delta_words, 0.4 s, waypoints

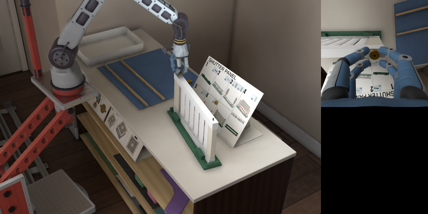R 86 1122 1870, -1 100 0, -36 0 93, 21, tips 19 -18 147, 18 18 147, -18 18 146, -18 -18 146. Base. Camera 1404, 0 58 81, 100 0 0

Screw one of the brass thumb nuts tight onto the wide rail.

R down 11 ccw 52 open 1t500500500i500500500m500500500r500500500 B500500500
